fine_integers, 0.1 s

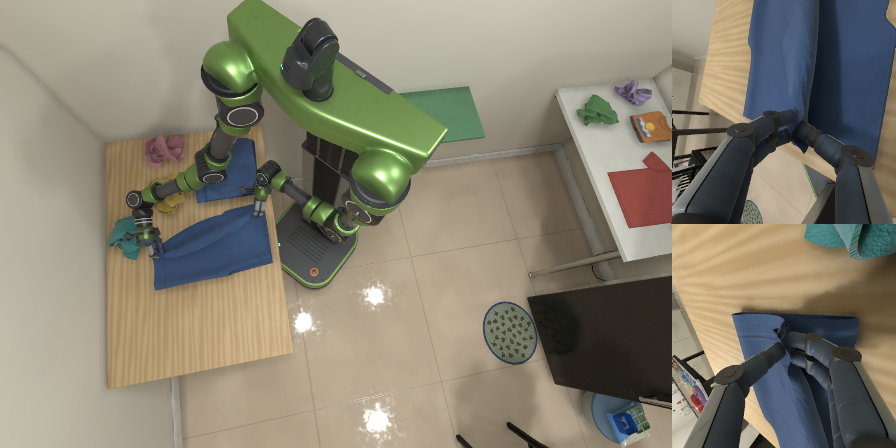R 570 -371 50, 39 42 -82, -56 -60 -58, 0, tips 0 -5 145, 12 12 146, -12 12 146. L 196 -161 84, 67 26 -70, -40 -66 -63, 0, tips 0 18 143, 12 4 145, -12 4 143. Base. Camera 444 284 1524, -28 -10 -95, -60 80 9
57037,-37081,4972,-23790,9302,-2917,13,0,-526,14536,1151,1150,14561,-1151,1244,14604,19615,-16137,8425,-23458,8684,-7851,0,0,1797,14258,1151,422,14467,-1152,401,14330,0,0,0

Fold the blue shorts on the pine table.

56861,-37369,4231,-23530,9188,-3064,0,0,2626,12351,1151,-1127,13467,-1151,-1267,13398,18635,-17073,5871,-23074,8562,-7987,0,0,-608,13075,1152,2408,13196,-1151,2027,13316,-13,-14,-1
